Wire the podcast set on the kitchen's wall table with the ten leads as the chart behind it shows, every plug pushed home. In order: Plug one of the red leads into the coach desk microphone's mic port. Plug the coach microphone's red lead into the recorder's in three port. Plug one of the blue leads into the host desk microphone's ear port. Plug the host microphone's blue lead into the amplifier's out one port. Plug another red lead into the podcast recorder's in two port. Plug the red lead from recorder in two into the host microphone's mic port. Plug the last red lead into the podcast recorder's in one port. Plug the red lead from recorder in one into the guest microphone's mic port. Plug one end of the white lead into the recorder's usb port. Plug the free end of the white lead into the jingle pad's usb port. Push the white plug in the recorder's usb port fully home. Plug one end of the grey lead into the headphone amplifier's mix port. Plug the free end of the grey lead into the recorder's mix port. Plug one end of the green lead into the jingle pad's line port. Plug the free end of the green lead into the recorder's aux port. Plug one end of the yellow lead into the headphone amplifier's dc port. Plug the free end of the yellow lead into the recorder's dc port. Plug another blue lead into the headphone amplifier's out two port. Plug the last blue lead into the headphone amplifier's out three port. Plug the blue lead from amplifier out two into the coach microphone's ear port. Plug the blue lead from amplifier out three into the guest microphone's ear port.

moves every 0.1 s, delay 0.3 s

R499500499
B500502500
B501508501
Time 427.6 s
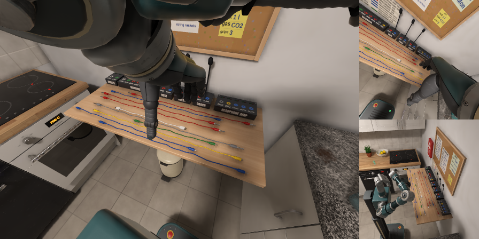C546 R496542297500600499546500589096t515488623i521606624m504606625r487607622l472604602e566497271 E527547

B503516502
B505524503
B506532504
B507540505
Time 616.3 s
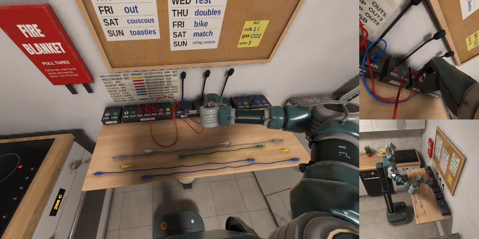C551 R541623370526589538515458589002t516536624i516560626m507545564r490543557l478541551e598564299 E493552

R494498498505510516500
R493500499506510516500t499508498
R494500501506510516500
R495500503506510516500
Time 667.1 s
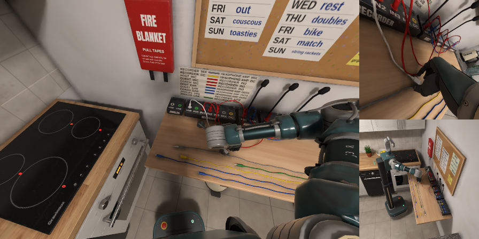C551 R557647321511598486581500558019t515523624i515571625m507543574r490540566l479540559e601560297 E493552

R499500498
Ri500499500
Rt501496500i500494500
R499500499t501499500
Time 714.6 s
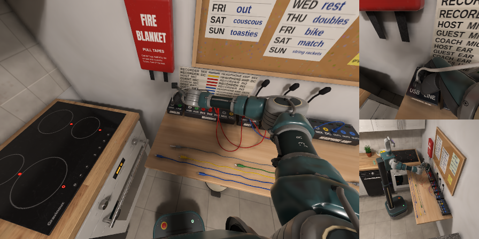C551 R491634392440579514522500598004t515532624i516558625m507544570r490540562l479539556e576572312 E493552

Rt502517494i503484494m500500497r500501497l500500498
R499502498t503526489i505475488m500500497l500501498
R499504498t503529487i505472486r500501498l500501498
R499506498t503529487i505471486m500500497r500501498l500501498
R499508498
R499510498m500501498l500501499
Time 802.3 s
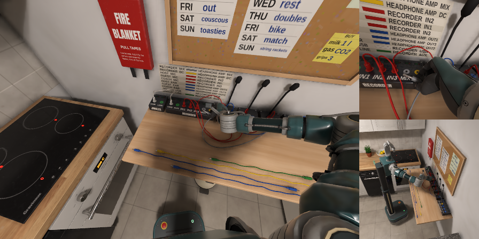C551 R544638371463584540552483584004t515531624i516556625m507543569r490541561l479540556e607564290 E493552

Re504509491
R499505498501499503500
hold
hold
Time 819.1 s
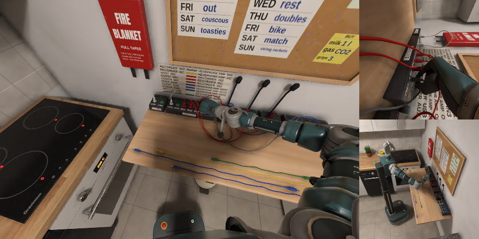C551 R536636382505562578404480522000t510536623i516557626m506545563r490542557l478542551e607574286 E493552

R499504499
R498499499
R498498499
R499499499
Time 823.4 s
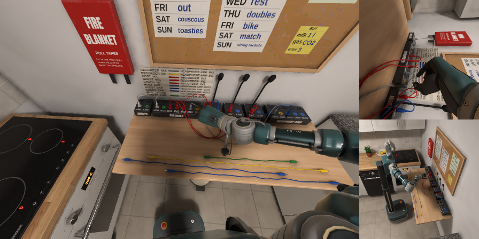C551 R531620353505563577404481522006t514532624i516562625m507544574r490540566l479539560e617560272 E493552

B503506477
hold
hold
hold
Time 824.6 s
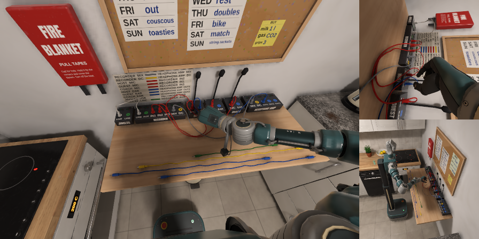C551 R531621351506566575406479526006t514532624i516562625m507544574r490540566l479539560e617560274 E493552

R496505486489513509500
R496505485489513509500
R496505485488513509500
R496505486488513509500
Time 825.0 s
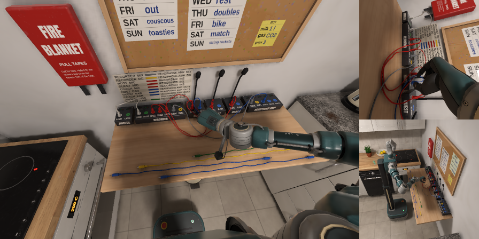C551 R530623346509577563415474545006t514532624i516562625m507544574r490540566l479539560e616562275 E493552

R496506486489514509500
R496506486489514509500
R496505486489513509500
R497505486489512509500
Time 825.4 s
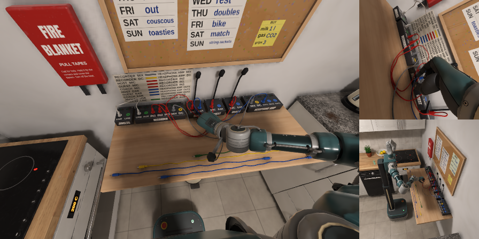C551 R529626340509588547429473564006t514532624i516562625m507544574r490540566l479539560e616563276 E493552

R497505485488513509500
R497506486488513508500
R497506486489513508500e499499503
R497507486489513509500
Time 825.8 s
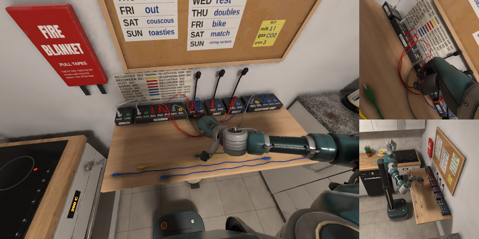C551 R527629334504595532445476580006t514532624i516562625m507544574r490540566l479539560e615564277 E493552

R497506486489513509500
R498507486488513509500
R498507486489513509500
R498508485490512508500
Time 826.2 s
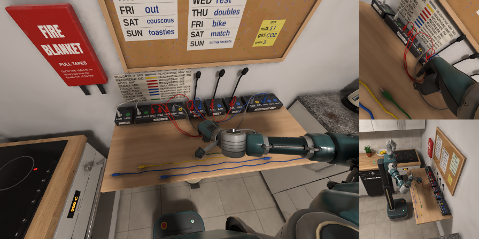C551 R526632328497599515464484592006t514532624i516562625m507544574r490540566l479539560e614565278 E493552

R499507481491509506500
R500506479494507505500
R501504480497504503500
R501503485
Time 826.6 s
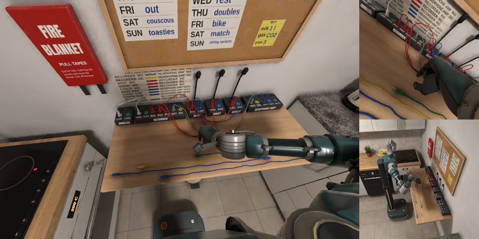C551 R525635322486599502482496598006t514532624i516562625m507544574r490540566l479539560e615566277 E493552

R499501491499500500500
hold
hold
hold
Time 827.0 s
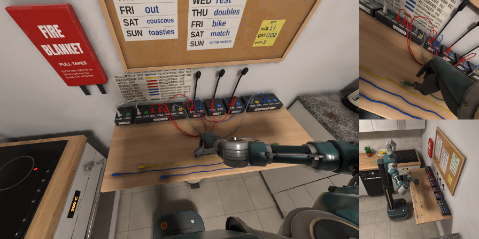C551 R526636315483598498487499599006t514532624i516562625m507544574r490540566l479539560e616566275 E493552

hold
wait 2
R499500499
R500501499
hold
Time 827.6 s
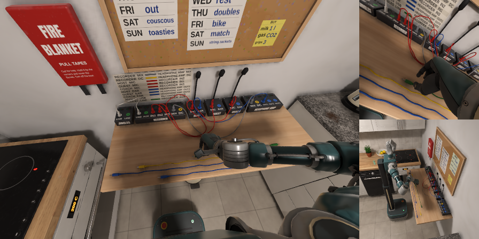C551 R526636314483598498487500599006t514532624i516562625m507544574r490540566l479539560e616566275 E493552

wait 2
R496506498
R493513497500499500500
R492518496
R493519496500499500500
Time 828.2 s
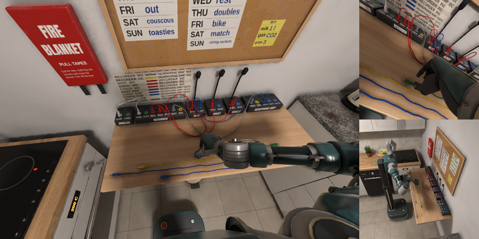C551 R526637314483598498487500599006t514532624i516562625m507544574r490540566l479539560e615567275 E493552

R495517496
R497513498
R499508499
R499505499
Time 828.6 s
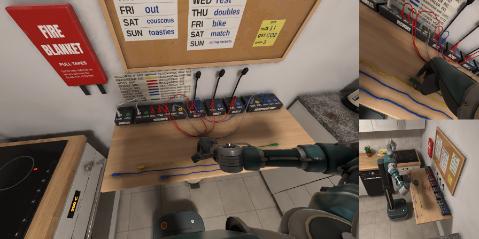C551 R523645313483598497486500599006t514532624i516562625m507544574r490540566l479539560e613572277 E493552

Re499498501
hold
R499501499t501499501
hold
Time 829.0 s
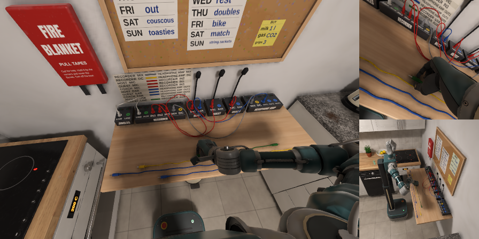C551 R523647313483598497486500599006t514533624i516562625m507544574r490540566l479539560e613573278 E493552

hold
Rt501503500i500495500
Rt501504500
Ri500495500
Rt501505500i501495500
Rt501502499i500498499
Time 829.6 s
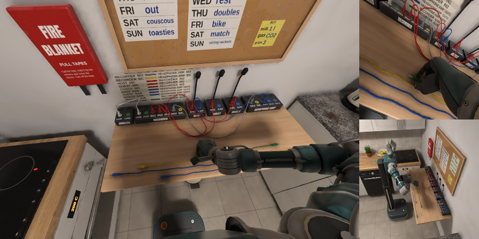C551 R523647313483598497486500599004t514533624i516560626m507544574r490540566l479539560e612572278 E493552

Rt501506498i501494498m500500499r500500499l500500499
Rt501509497i501492497m500500497r500500497l501500497
hold
Rm500500497r500500497
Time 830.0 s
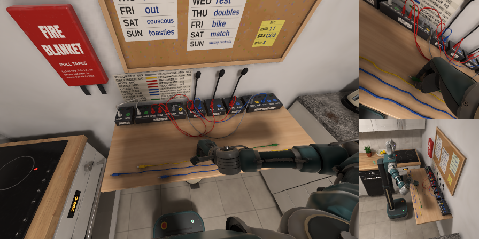C551 R523647313483598497486500599002t514534625i516557626m507544574r490540566l479539560e612572278 E493552

Rt502510498m500500497r500500497l501500497
Rm500500497
Rm500500497r500500497
Rt502509497m500500497r500500497l500500498
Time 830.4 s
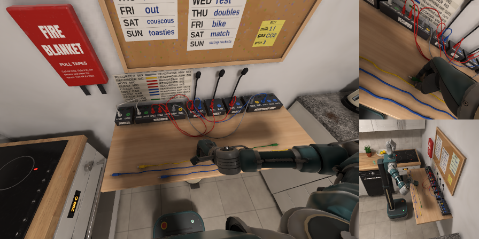C551 R523647313483598497486500599001t514534624i516556625m507544571r490540563l479539557e613572278 E493552

R499501500
R499500500m500500497r500501497l500501498
R498497500
R497494499501500500500m500500497l500501499
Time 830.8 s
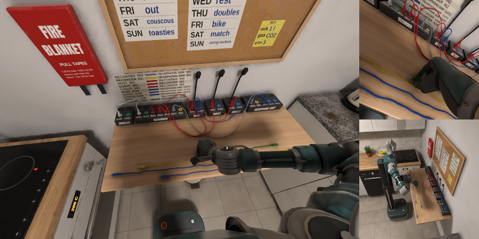C551 R523647313483598497486500599000t514535624i516556625m507544567r491540559l479539554e612572278 E493552

R491492497
R483492496501501500500i501492497m500501498r499501499l500501499
R472493495501502500500
R463495494502502500500
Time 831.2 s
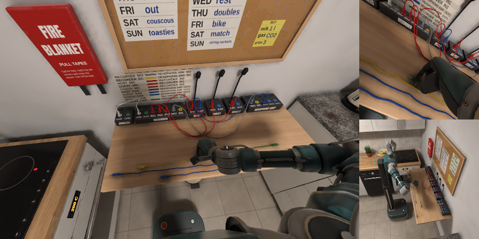C551 R523646313483598498486500599000t515535624i516556625m507544564r491541557l479540552e612573278 E493552

R458497493502502500500r500502499l500501499e464525532
R457499493502503500500e460526532
R457499493502503500500e457526529
R457500492502503500500e455527524
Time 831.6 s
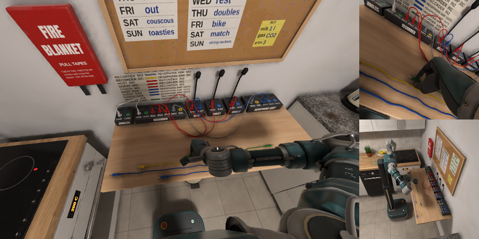C551 R511644312483598500488498599001t515535624i516556625m507545563r490541557l479541551e602581289 E493552

R457500492502502499500e453525520
R457500492502502499500e452523517
R457500493502503500500e451521514
R457500493502503500500e451519511
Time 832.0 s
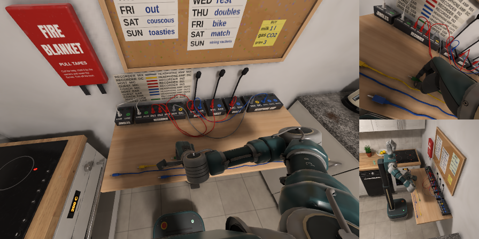C551 R496643310483598503492496600001t515535624i516556625m507545563r490543556l478542550e588589298 E493552

R457500493502502500500e451517508
R458499493502502500500e452514505
R458500493502503500500e453513502
R458500492502503500500e453511499
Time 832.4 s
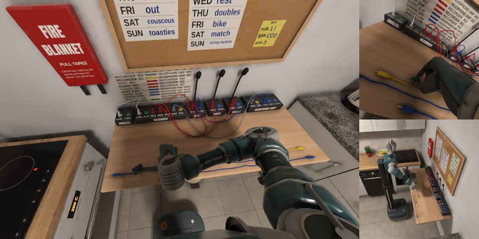C551 R477644307484598506495493600001t515535624i516556625m507545563r490543556l478542550e562600305 E493552

R457500492502503500500e453509497
R458500493502502500500e454506496
R459499495502502500500e457504495
R462498500502502500500e461501495
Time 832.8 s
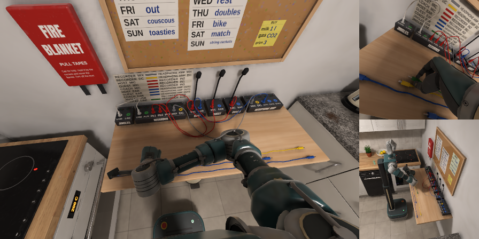C551 R460644305484598510499490599001t515535624i516556625m507545563r490543556l478542550e543605305 E493552

R466495508502503501500e469502493
R473493518502503500500e479503492
R482492527502502500500e489500497
R492490533502502500500e498493505
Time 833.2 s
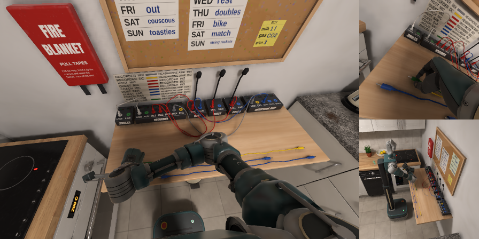C551 R444643304485598513502487599001t515535624i516556625m507545563r490543556l478542550e527606302 E493552

R501490537502502501500e506485514
R508489538503503501500e511482517
R511490538e513484515
R511490538502502500500e513488511
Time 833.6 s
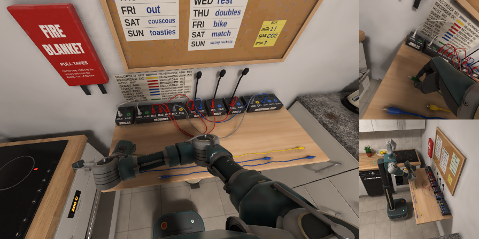C551 R438640316485598516506485599001t515535624i516556625m507545563r490543556l478542550e525604304 E493552

R511490538502502500500e513489510
R511490538503503500500e512489509
R511490538503503500500e511488509
R511492538502503500500
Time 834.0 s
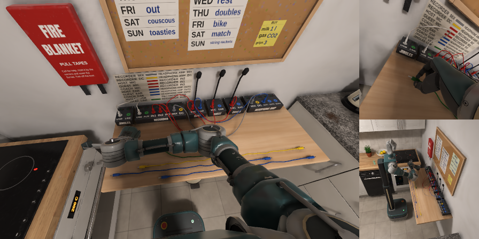C551 R442636332485597519509482598001t515535624i516556625m507545563r490543556l478542550e530598309 E493552

R511494538502502500500
R511496538502502500500
R511499536502502500500
R509503530502502500500t500508498e504494504
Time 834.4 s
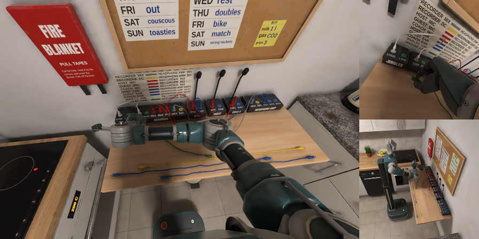C551 R447632348486597522513480597001t515535624i516556625m507545563r490543556l478542550e534594312 E493552

R506506521502502500500
R503506511
R501505503
R500503500t501506498i501495498m500500501r500500501l500500501
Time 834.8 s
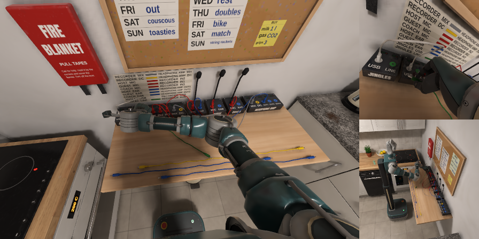C551 R451633362487596525515477596001t514535624i516556625m507545563r490543556l478542550e536591313 E493552

Rt501504499i501497499m500499502r500499502l500499502
Rm500499503r500499503l501499503
Rm500499503r500499503l501499503
Ri500496499m500500503l501499502
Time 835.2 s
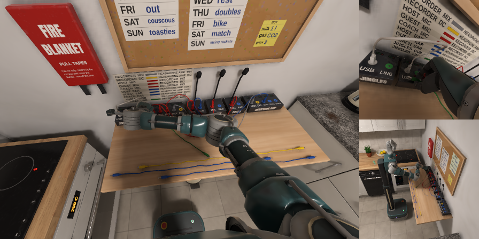C551 R451634365487596525516477596001t514535624i516556625m507545563r490543556l478542551e536592313 E493552

hold
hold
R500502499499502500500
R501505499499503500500
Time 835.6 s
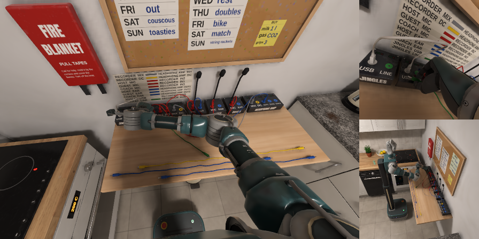C551 R451634365487596526516477596001t514535624i516557625m507544567r490542560l479540554e536592313 E493552

R500507499
R500506499500501501500
R500504499501499504500
R501504499502498509500r500500501l500500501
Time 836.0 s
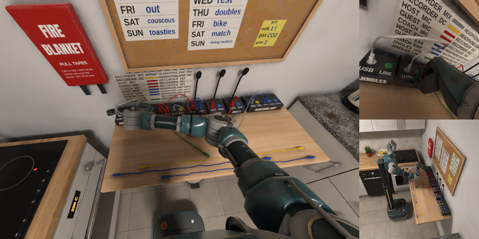C551 R452636365488596525519478596001t514534624i516557625m507544567r490542560l479540554e535593312 E493552

R503504499503497514500i501497499m500500501
R504504499503496517500t501503499
R504504499504496518500e530511491
R503504499504496519500i500497499m499499501r500499501e528511490
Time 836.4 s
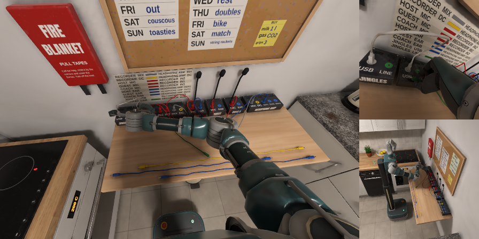C551 R452637365479594527519477595001t514535624i516557625m507544567r490542560l479540555e540596311 E493552

R503504499504495519500t500503499l500500501e527512488
R503504499504495519500e525514486
R503504499504496518500e521513486
R502503499503497515500m500500501e516512486
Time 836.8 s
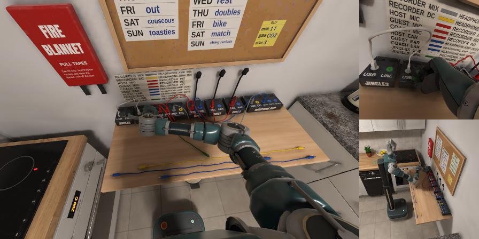C551 R452638365454584529519478595001t515534624i516558625m506544569r490541561l479540555e551601307 E493552

R501503499502498509500
R500502499501499504500
hold
hold
